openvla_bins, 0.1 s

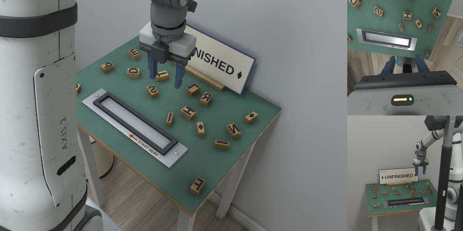R -18 -88 733, -5 66 75, 90 36 -25, 55. Camera 745, 5 -66 -75

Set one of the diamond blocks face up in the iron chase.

145 132 142 129 115 114 126
